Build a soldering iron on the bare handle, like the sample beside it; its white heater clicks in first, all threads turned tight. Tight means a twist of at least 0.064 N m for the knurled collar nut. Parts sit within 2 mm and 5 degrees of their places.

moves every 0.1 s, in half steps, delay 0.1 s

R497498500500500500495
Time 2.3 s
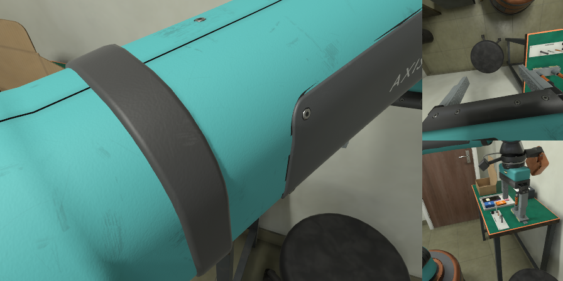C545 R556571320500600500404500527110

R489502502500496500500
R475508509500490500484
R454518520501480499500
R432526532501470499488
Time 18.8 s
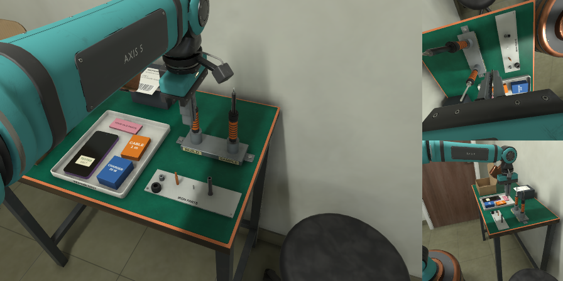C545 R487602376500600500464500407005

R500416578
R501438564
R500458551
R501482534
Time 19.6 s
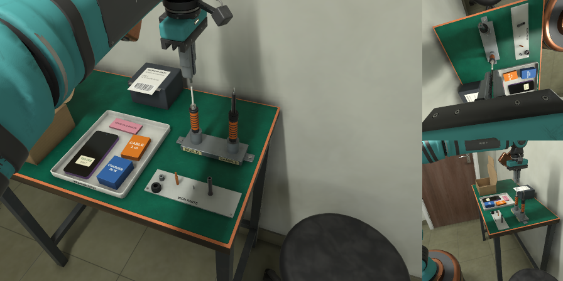C545 R487588392500600500464500407005

R499498499
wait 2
R499504499500500500509
R499510499
R499516499500500500509
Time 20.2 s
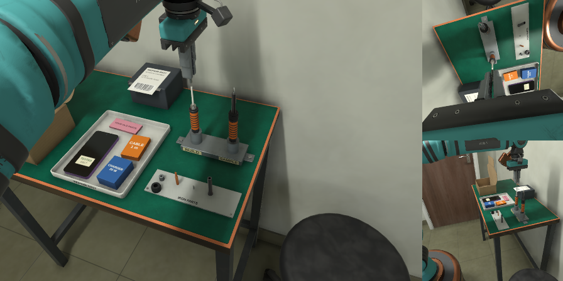C545 R487588392500600500464500407006

R500514497
R500512497500500500509
R500508497
hold
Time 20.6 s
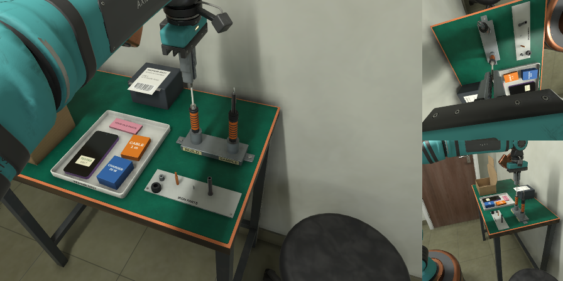C545 R487591392500600500464500407006

R499502499
hold
hold
hold
R500506497
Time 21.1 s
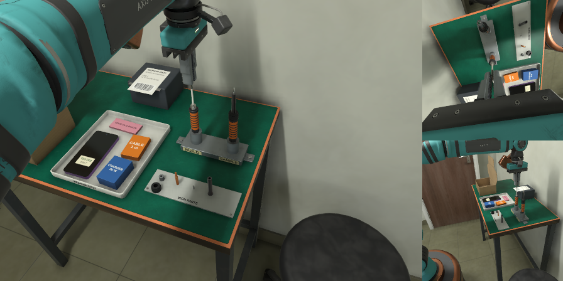C545 R487592392500600500464500407006

R500514497
R500522497
R499522499
R499518499
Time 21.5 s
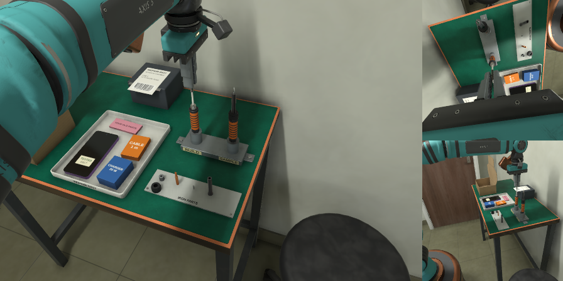C545 R487595392500600500464500407006

R499512499
hold
R500502497501500499520
hold
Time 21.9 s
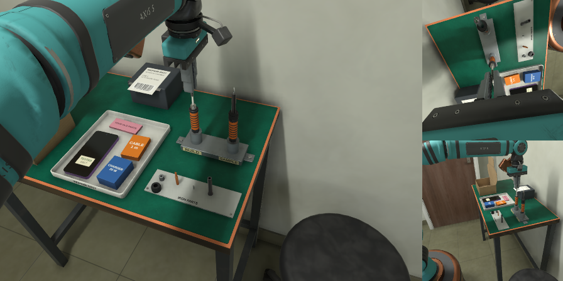C545 R487597392500600500464500407006

hold
hold
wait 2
R499478499
R499456496
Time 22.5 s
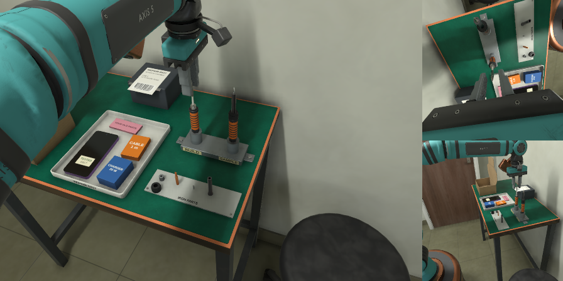C545 R487597392501600500464500407026

R502424482
R508412461
R515446427
R522500402
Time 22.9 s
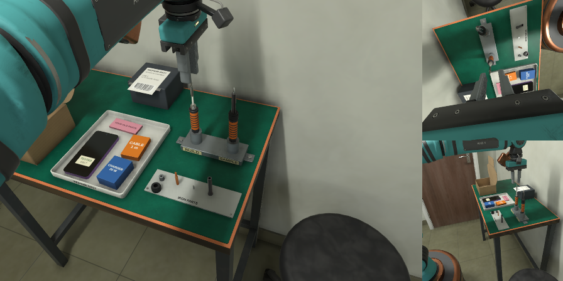C545 R488586389501600500464500407026

R524556389
R524586392
R521602401
R519608408
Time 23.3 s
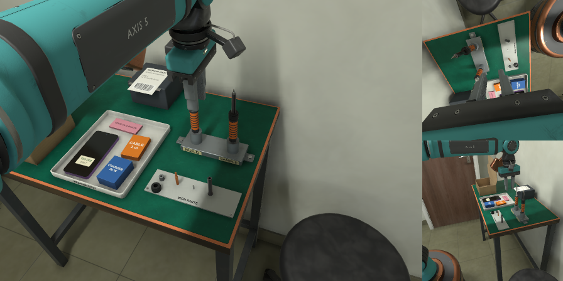C545 R492594372501600500464501407026

R516608416
R515604424
R512588441
R508570458
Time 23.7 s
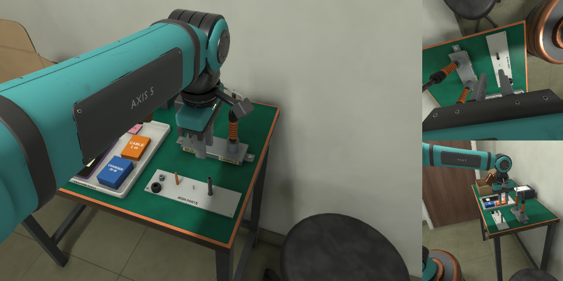C545 R495613358501600500464500407026

R504548475
R501532486
R502516493
hold
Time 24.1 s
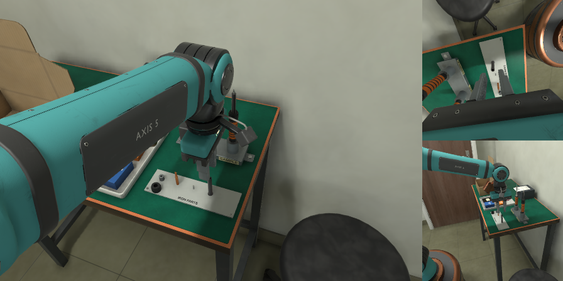C545 R495621354501600500464500407026

hold
hold
R499510499
R499524499
R499534499
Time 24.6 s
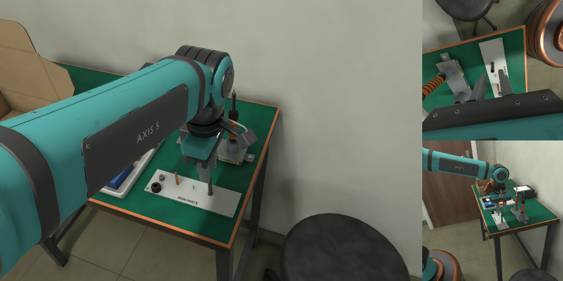C545 R496622354501600500464500407026

R499534499
R499530499
R499522499
R499512499
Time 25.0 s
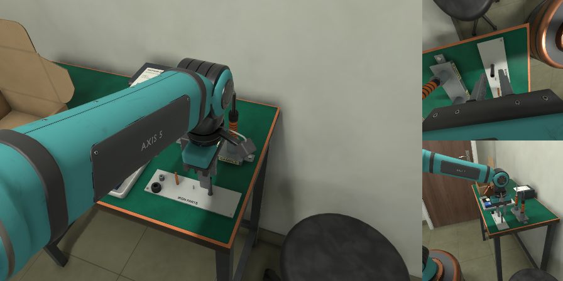C545 R496628353501600500464500407026

hold
hold
R499498499500500500474
hold
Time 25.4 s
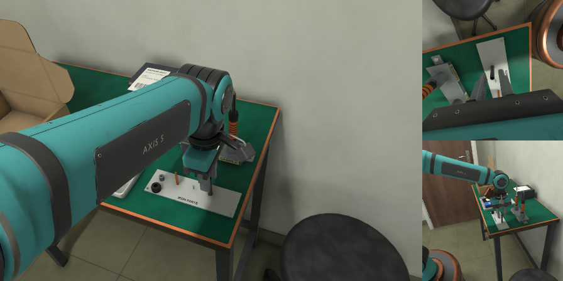C545 R495630354501600500464500407026

hold
hold
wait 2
R499480499
R499458501
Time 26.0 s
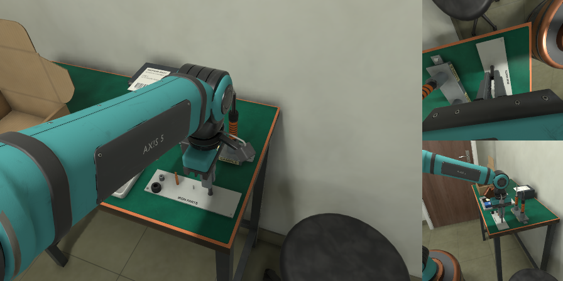C545 R495630354501600500464500407008

R495426515504500499500
R491404532509500498500
R486388553510500496500
R482382567512500495500
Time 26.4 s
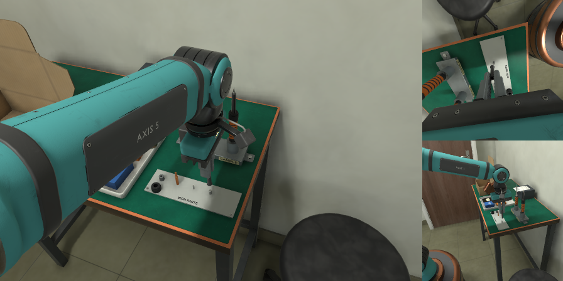C545 R495621356501600502464502407008

R480382577513500496500
R479384581514500495500
R477386582514500495500
R476388584514498495500
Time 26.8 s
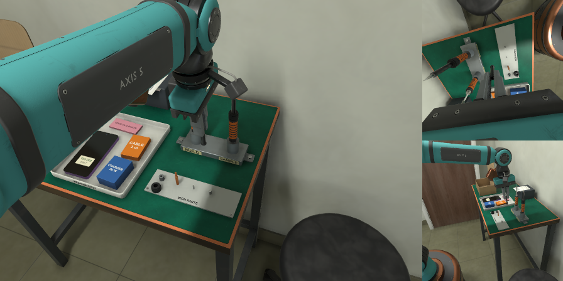C545 R492601368503600508464509407008

R476396584512500495500
R478406580512500495500
R481426568510500496500
R484448554
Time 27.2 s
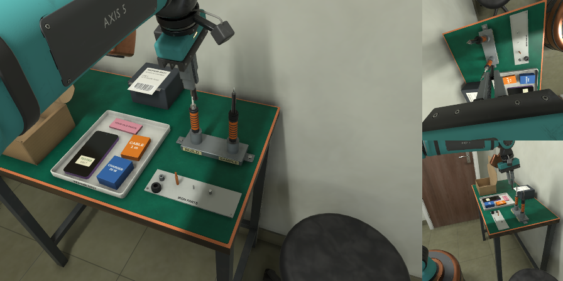C545 R488584382506599515464516408008

R490474536506500497500
R495494524504500499500
hold
hold
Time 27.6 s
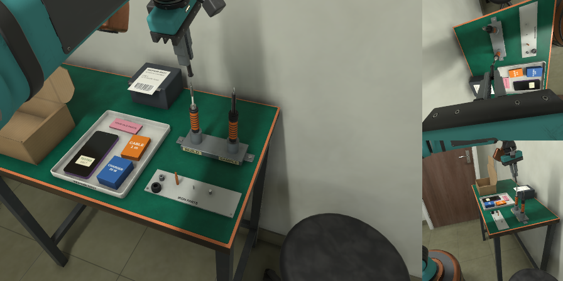C545 R486578390508598519464520409008

hold
hold
R499506499500500500509
R499514499
R499522499
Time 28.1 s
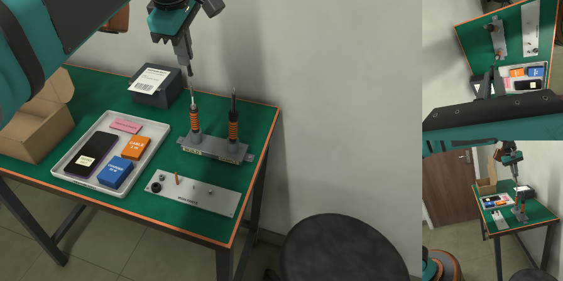C545 R486578390508598519465521409008

R497522497500500500509
R497522497
R497518497500500500509
R500514497
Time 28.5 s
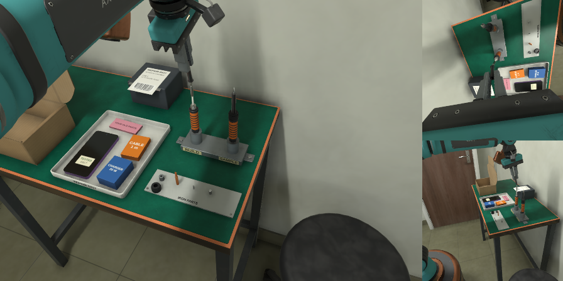C545 R486582390508598519464521409009

R500512497
R500510497
R499510499496500501500
R500508503488500505500
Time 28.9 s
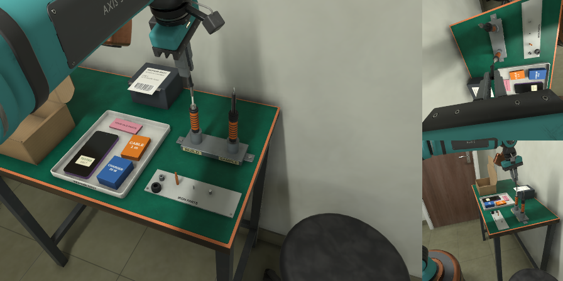C545 R486585390508598519464521409009

R504506507478500509500
R504504510471500513500
R505502509470500511500
R503500506478500509500
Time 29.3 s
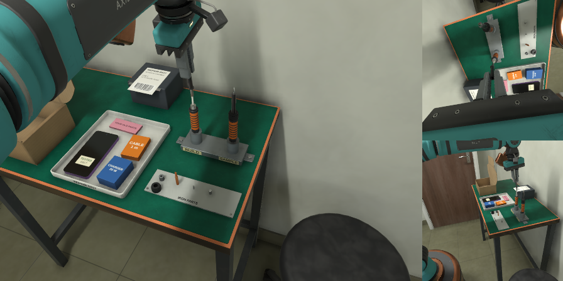C545 R486587391504599510464510407009

R501500501
hold
hold
hold
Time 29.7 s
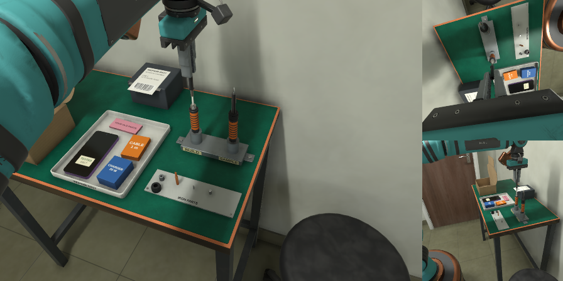C545 R487587392500600500464500407009

hold
R499514499500500500490
R500530497
R500544497
R500544497501500499500
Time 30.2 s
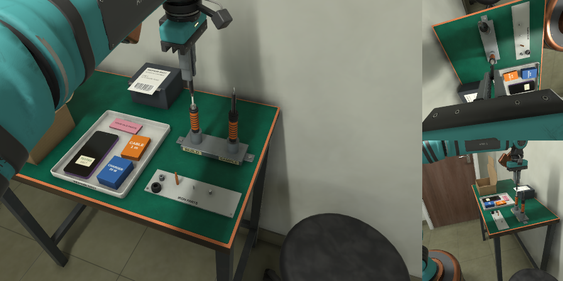C545 R487590392500600500464500407008

R499538496503500497500
R497530494506500497500
R499520496
R499514496
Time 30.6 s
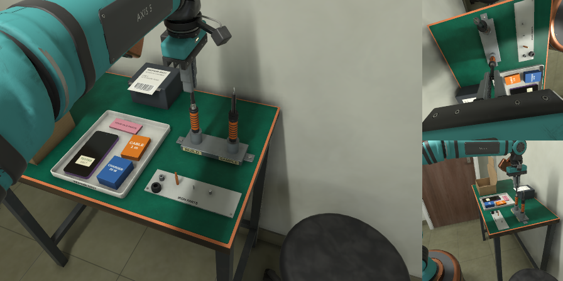C545 R487597392501600502464502407008

hold
hold
hold
R499498499500500500528
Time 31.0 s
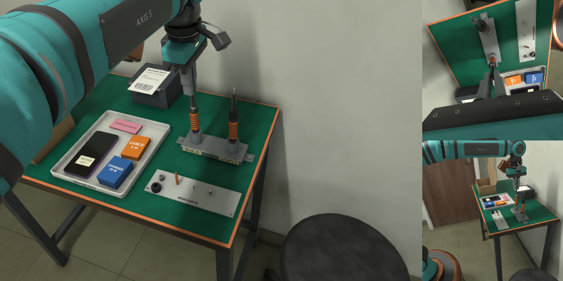C545 R487598392501600502464503407008

hold
hold
hold
R499496499
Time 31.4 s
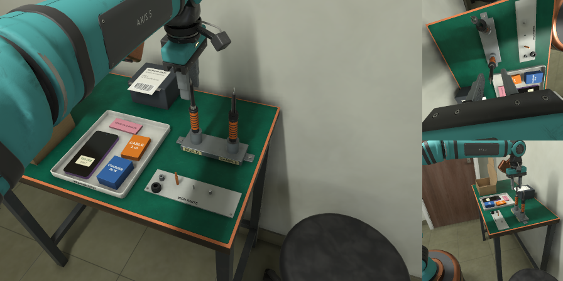C545 R487598392501600502464503407036

R499480499
R500460497500498500500
R497434494500486500500
R494422487500474500500
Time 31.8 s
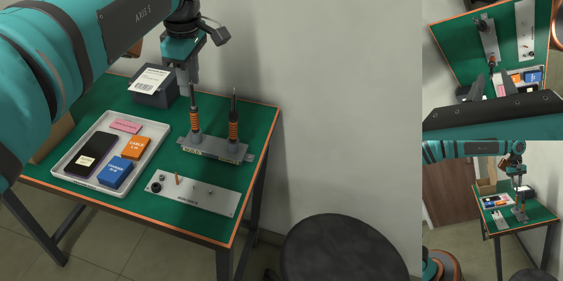C545 R487595392501600502464503407036

R479438465499462499500
R466468444499456499500
R458510430499452499500
R457542428499452499500
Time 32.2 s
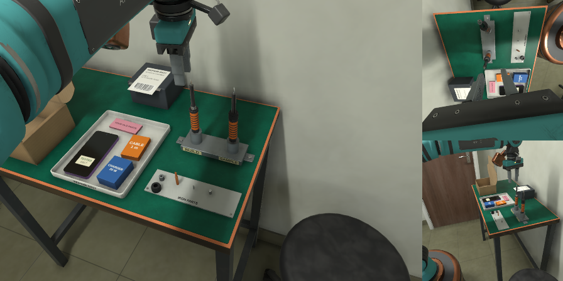C545 R483586386501600502485502401036

R461566433497452500500
R462576437497452500500
R465580440499452501500
R466580442499452501500
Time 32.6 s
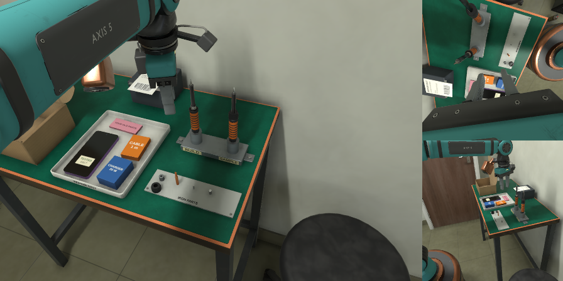C545 R477597375501600501513501401036

R469582445499454501500
R469584447499454499500
R470588449499452499500
R471588450500452500500
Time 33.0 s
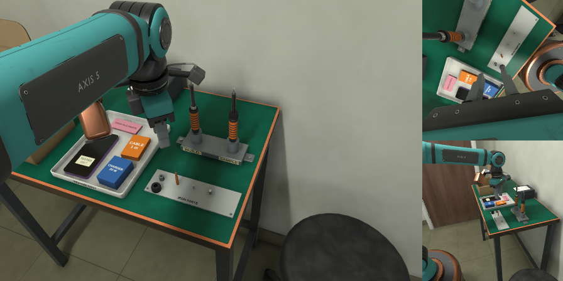C545 R471611366501600501540501408036

R475584455499454501500
R478578461499460501500
R482564471497466500500
R486550478500474500500
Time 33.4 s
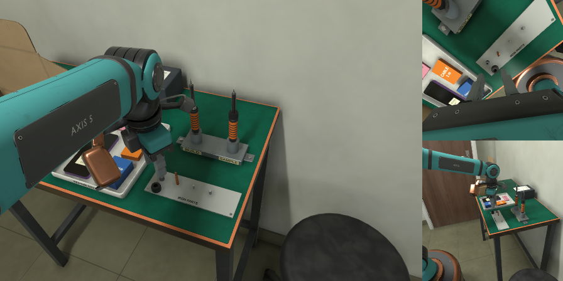C545 R467626359500600501562500422036

R492534485500482500500
R496522493500490500500
hold
R499504499500498500500
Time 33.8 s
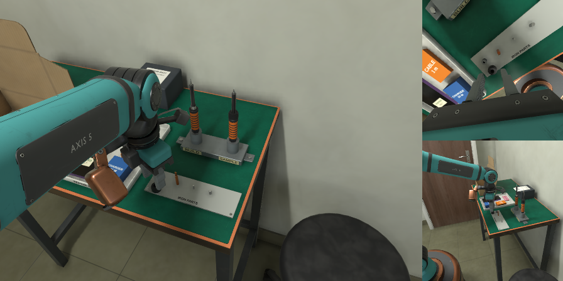C545 R466632357500600500570500429036

hold
hold
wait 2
R501508499
R501518499
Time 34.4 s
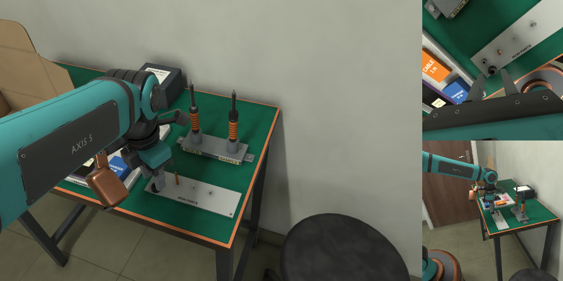C545 R466632357500600500570500429036

R500526500
R500526500
R499522499
R500516497
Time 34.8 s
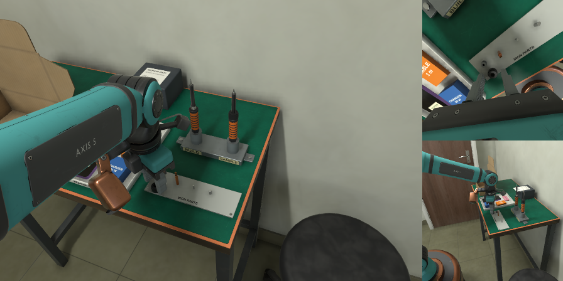C545 R466636357500600500570500429036

hold
hold
hold
R499498499500500500464
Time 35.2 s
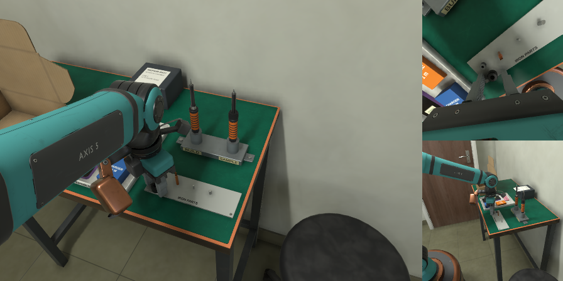C545 R466638357500600500570500429036

hold
hold
hold
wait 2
R500482500
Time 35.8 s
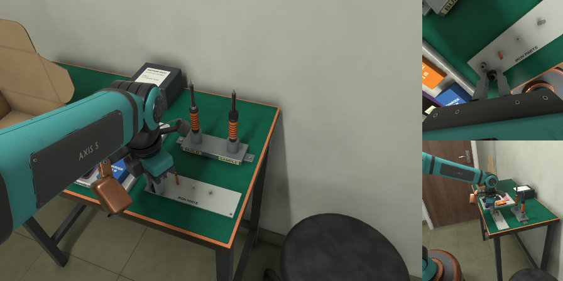C545 R466638357500600500570500429019

R500462500500498500500
R505432506503496503500
R511408515503494506500
R518392529504492507500
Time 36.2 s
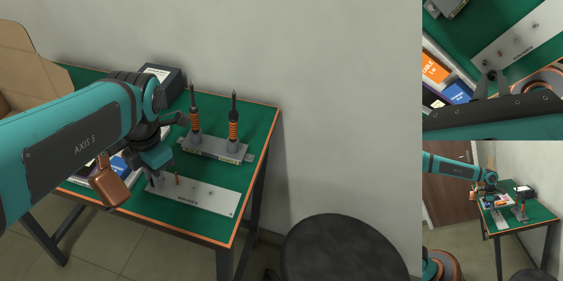C545 R466632358500600501571501430019

R526386541504490507500
R533386551507490507500
R538388560507490507500
R543392566507492507500
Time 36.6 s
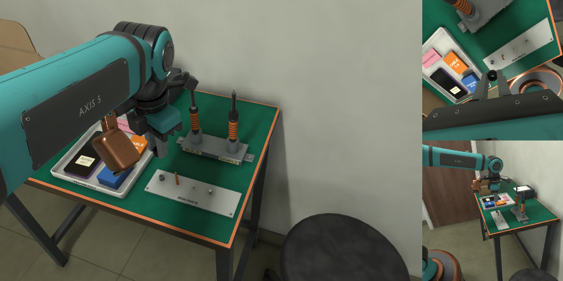C545 R470613365495600503575506434019

R546398572507492507500
R549404575507490507500
R550408576508490506500
R550420576507490505500
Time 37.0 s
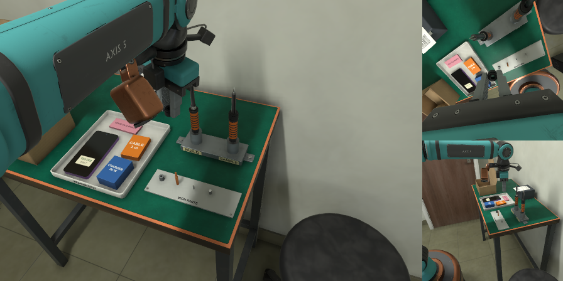C545 R478596377490599506578512438019

R547432573507492505500
R539454561504494504500
R532472547504496504500
R521490529
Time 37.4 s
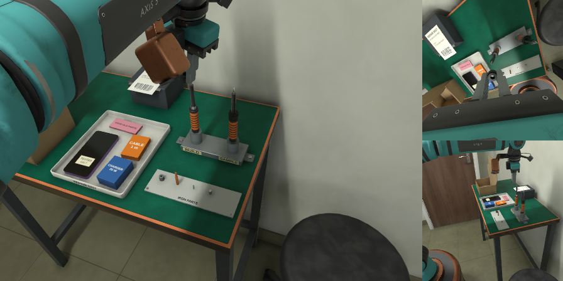C545 R486586389487599509580516442019

R510502518
R504504507
hold
hold
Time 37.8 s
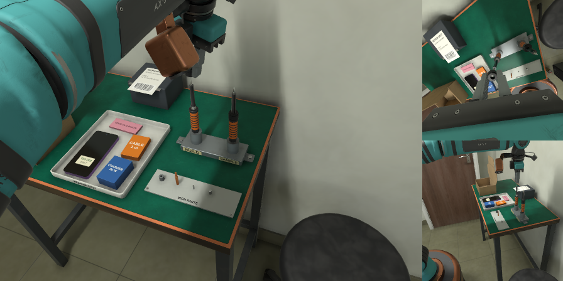C545 R488586392486599510580517443019

hold
R499510499500498500509
R500522500
R500530500
R500530500501500499509
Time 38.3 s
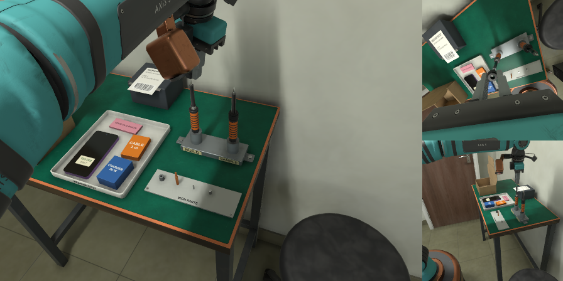C545 R488588392486599509581517444020

R499524499
R497520497
R496514498500500500509
R496514501
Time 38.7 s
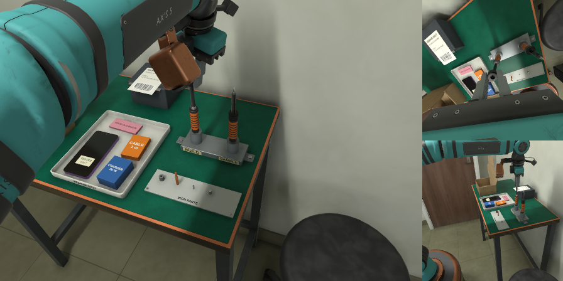C545 R488592392486599510581517444020

R496512501
R496510501
R497508500
R499506499
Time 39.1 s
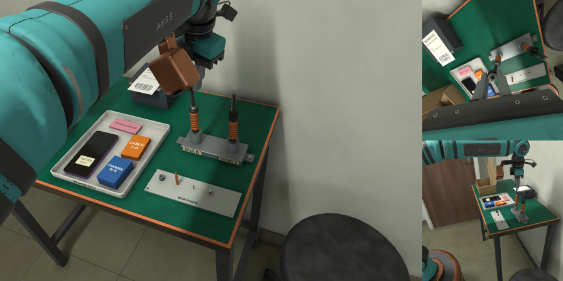C545 R487595393486599510581517444020

R500504497496500493500
R502504496489500485500
R502504496486500478500
R502504496484500477500
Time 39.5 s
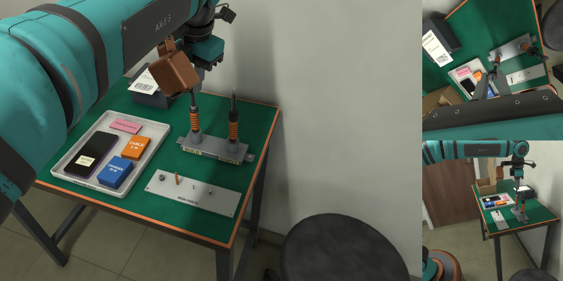C545 R487596392489599508581513443020

R503504497488502481500
hold
hold
R500496497500500500500
